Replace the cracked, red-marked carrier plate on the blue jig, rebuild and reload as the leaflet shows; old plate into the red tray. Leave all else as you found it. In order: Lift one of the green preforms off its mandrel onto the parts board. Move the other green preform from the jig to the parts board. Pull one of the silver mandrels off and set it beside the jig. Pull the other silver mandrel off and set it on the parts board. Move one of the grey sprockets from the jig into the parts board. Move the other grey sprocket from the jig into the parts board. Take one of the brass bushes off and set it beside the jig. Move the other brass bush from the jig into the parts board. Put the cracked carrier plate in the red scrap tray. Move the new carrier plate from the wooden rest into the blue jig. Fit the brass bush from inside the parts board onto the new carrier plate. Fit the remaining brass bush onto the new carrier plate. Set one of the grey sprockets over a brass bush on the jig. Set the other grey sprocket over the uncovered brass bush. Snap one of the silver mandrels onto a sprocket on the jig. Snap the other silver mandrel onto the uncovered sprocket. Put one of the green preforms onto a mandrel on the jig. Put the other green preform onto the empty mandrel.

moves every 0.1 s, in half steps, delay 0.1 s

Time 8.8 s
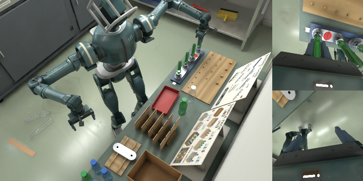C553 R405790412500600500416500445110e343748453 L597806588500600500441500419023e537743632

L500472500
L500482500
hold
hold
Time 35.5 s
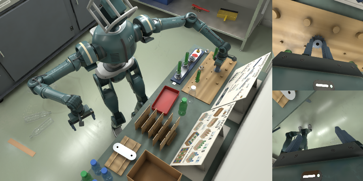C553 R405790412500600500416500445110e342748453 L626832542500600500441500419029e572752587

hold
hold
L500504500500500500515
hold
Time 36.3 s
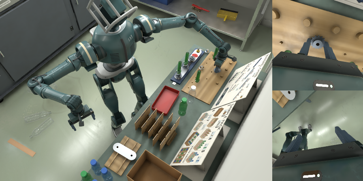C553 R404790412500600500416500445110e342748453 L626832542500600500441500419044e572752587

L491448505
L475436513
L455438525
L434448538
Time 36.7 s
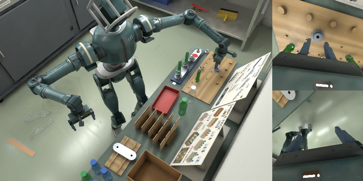C553 R404790412500600500416500445110e342748453 L622821544500600500441500419044e569749596

L421462546
L412474552
L409482551
L408488552e441496576
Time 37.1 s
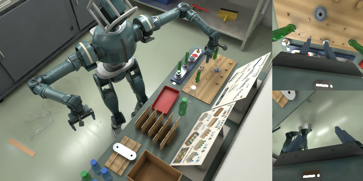C553 R405790412500600500416500445110e342748453 L604814555501600500441500419044e559747614

L409494551e438498571
L411498550e435500566
L424504544e441498550
L444512532e456500536
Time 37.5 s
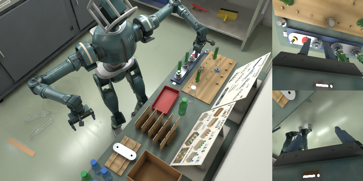C553 R405790412500600500416500445110e343748453 L587813565501600500441501419044e545747627

L467526518e479498515
L486540508
L498546504
L500542500
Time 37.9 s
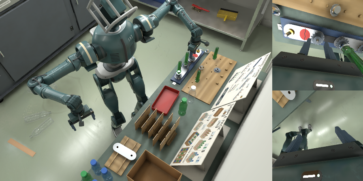C553 R405790412500600500416500445110e342748453 L582821567500600500441500419044e543746629

L502528499
hold
L500502500
hold
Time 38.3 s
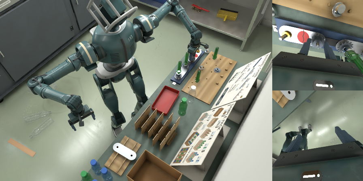C553 R404790412500600500416500445110e342748453 L582824567500600500441500419044e544746628

L500500500500500500475
hold
hold
hold
hold
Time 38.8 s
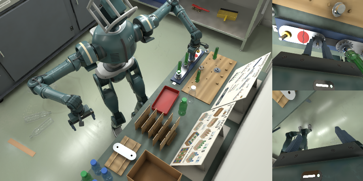C553 R404790412500600500416500445110e342748453 L582824567500600500441500419029e544746628

hold
L500492500
L500476500
L500462500
L500460500
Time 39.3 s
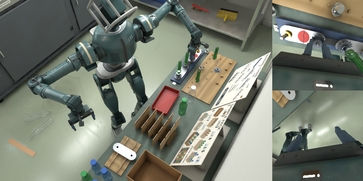C553 R405790412500600500416500445110e342748453 L582821567500600500441500419029e543746629

L500470500
L500484500
hold
L500500500
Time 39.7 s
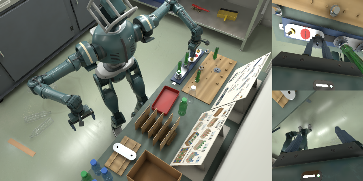C553 R405790412500600500416500445110e342748453 L582816567500600500441500419029e542746629

hold
L503496493
L511488484
L525488464e535510476
L539494441e554512455
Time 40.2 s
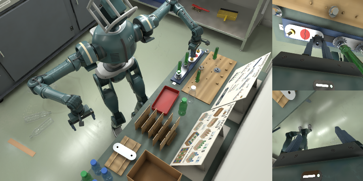C553 R404790412500600500416500445110e342748453 L583815566500600500441500419029e544746628

L548502426
L555506417
L556514416
L555522417
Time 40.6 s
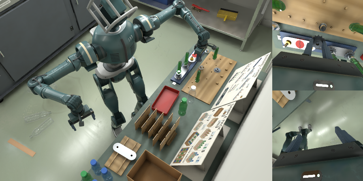C553 R405790412500600500416500445110e342748453 L594815550500600500441500419029e560748612

L550536425
L542552434
L529560456
L516556476
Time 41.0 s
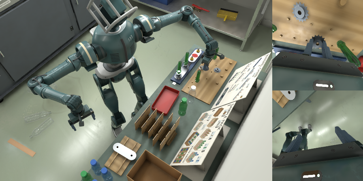C553 R405790412500600500416500445110e342748453 L604824534500600500441500419029e569750597

L506546494
L501532502
L501518502
L500506500
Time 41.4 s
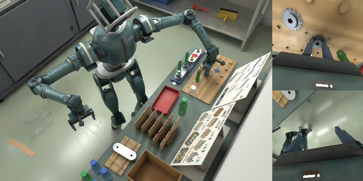C553 R405790412500600500416500445110e343748453 L605832533500600500441500419029e570751594

hold
hold
L500506500500500500515
hold
hold
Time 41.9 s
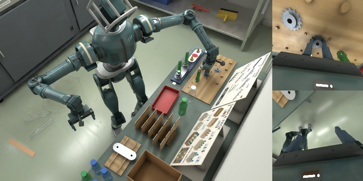C553 R404790412500600500416500445110e343748453 L605833533500600500441500419036e570751594

hold
L498492501
L498472501
L499450510
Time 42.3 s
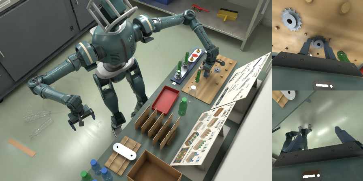C553 R405790412500600500416500445110e342748453 L605832533500600500441500419044e569751595

L495440526
L492446552500500500496
L490458579
L487470597
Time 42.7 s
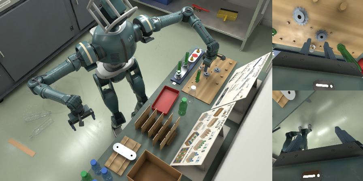C553 R404790412500600500416500445110e342748453 L604821540500600500441500419040e564748605

L486478603e447494577
Re502504499 L484484604e442500573
L486486603e440498570
L486488603e439494561
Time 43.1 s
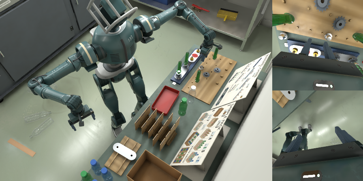C553 R405790412500600500416500445110e343748453 L601816562500600500441500419040e552747621

L484490604e437496555
L486492595e441498546
L488496580e451498535
L492506556e469500522
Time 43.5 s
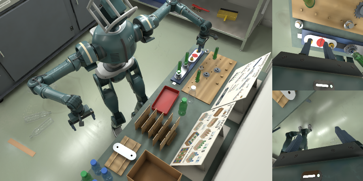C553 R404790412500600500416500445110e342748453 L598814582500600500441500419040e540746631

L496522528
L499538510
L499552503
L500554500
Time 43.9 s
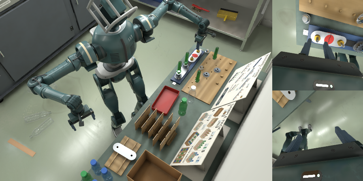C553 R405790412500600500416500445110e342748453 L597820588500600500441500419040e539747632

L502546499
L500530500
hold
L500502500
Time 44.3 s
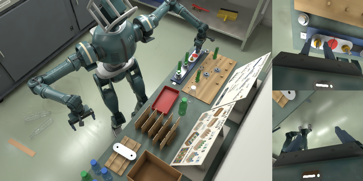C553 R405790412500600500416500445110e342748453 L597828588500600500441500419040e541747630

hold
L502500499500500500474
hold
hold
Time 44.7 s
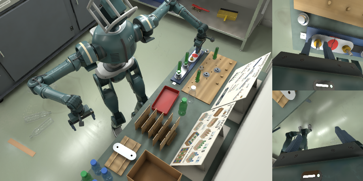C553 R405790412500600500416500445110e342748453 L598828588500600500441500419029e541747630

hold
hold
hold
L500488500
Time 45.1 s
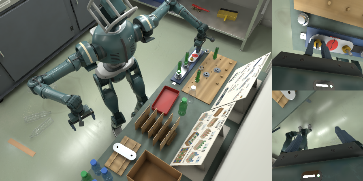C553 R405790412500600500416500445110e342748453 L598828588500600500441500419024e541747630

L500466500
L498450501
L498446501e488500507
L499458498e491504505
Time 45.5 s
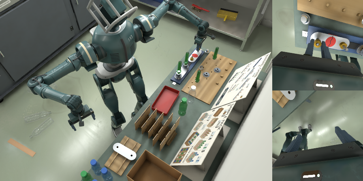C553 R404790412500600500416500445110e342748453 L597819588500600500441500419024e539746632

hold
L500496500
hold
hold
L506490491
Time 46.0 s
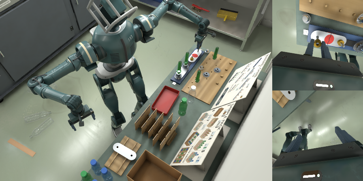C553 R405790412500600500416500445110e342748453 L597817588500600500441500419024e538746632

L514484477
L527500455
L536526440
L533556447
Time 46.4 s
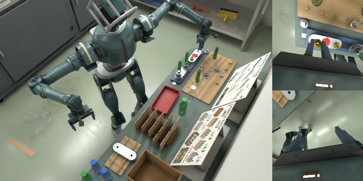C553 R404790412500600500416500445110e342748453 L602817580500600500441500419024e546747627

L522576463
L510576482
L504562495
L500544500
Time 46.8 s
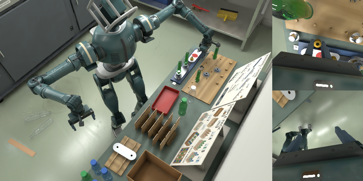C553 R405790412500600500416500445110e342748453 L605832575500600500441500419024e553747620

L498528501
L498514501
hold
hold
L500504500500500500516
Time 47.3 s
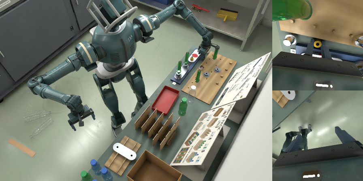C553 R404790412500600500416500445110e342748453 L605835575500600500441500419024e554747619

hold
hold
hold
L499496498
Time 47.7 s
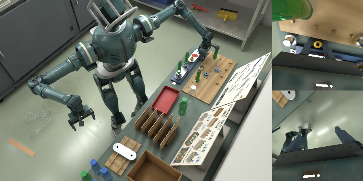C553 R404790412500600500416500445110e342748453 L605836575500600500441500419039e554747619

L499478498
L494458499e486502516
L476438491e472502527
L454428486e466500533
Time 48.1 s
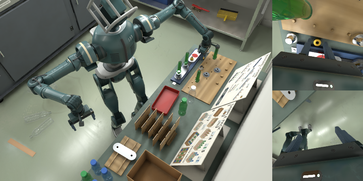C553 R405790412500600500416500445110e342748453 L605832574500600500441500419040e553747621

L435428479e463500535
L423440474
L424458476
L434474480
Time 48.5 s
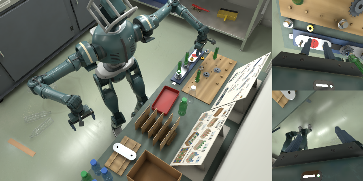C553 R404790412500600500416500445110e342748453 L590816570501600500441501419040e543747629

L457502487
L479526492
L493550497
L497560499
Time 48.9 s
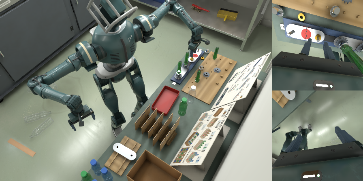C553 R404790412500600500416500445110e342748453 L582818567501600500441500419040e543746629

L500552500
L500538500
L500520500
L500508500
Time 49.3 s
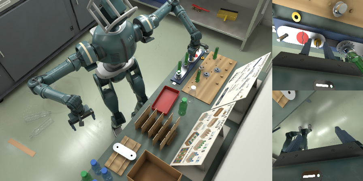C553 R405790412500600500416500445110e342748453 L582828567500600500441500419040e545746627

hold
L500500500500500500474
hold
hold
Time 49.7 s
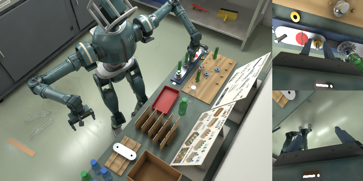C553 R405790412500600500416500445110e342748453 L582828567500600500441500419034e545746627

hold
L500496500
L500476500e493506507
L500456500e483506510
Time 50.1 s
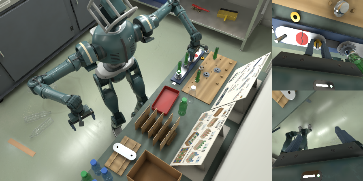C553 R405790412500600500416500445110e342748453 L582827567500600500441500419024e545746628

L500446500
L500452500
L500470500
hold
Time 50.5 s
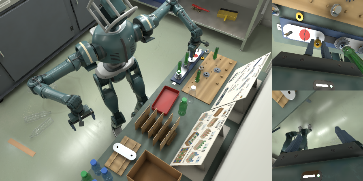C553 R404790412500600500416500445110e342747453 L582817567500600500441500419024e542746629

L500498500
hold
L502500499
L515496493
L530492484
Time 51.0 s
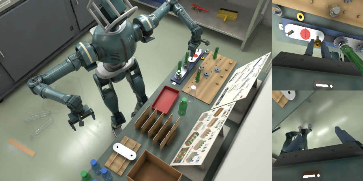C553 R404790412500600500416500445110e342747453 L583816567500600500441500419024e543746629

L555496471
L576506460
L589516455
L589526455
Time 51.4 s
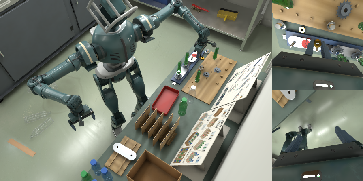C553 R404790412500600500416500445110e342747453 L595817561500600500441500419024e551747623

L581542460
L571556466
L547558478
L526552489
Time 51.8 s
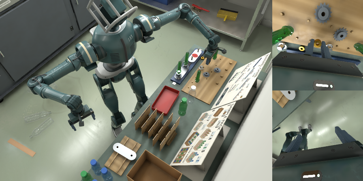C553 R405790412500600500416500445110e342747453 L612827552500600500441500419024e564748605

L508540498
L502526499
L500514500
hold
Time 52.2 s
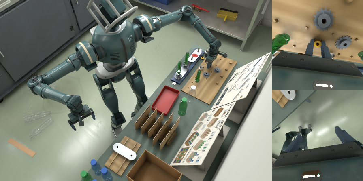C553 R404790412500600500416500445110e342747453 L613833551500600500441500419024e566749603

hold
hold
L500504500500500500516
hold
hold
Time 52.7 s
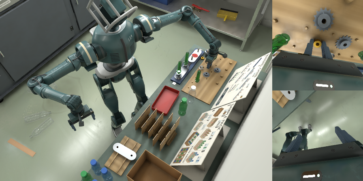C553 R404790412500600500416500445110e342747453 L613833552500600500441500419036e566749603

hold
L497490499
L498470501500502500500
L492454510500516500500
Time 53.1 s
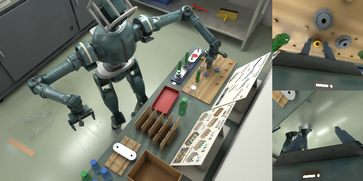C553 R405790412500600500416500445110e342747453 L613831552500600500441500420040e565749604

L480448521500538500500
L472456531500554500534
L470468535500560500500e469498545
L468478536501564502500e470500542
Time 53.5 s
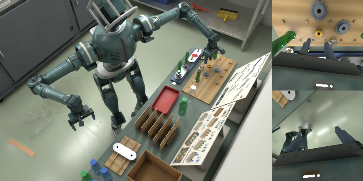C553 R404790412500600500416500445110e342748453 L608822557501600500417500444054e560747612

L466484537501564502500e468500543
L466488537498564501500e467498541
L466492537498564501500e467498539
L466492537501564502500e467496534
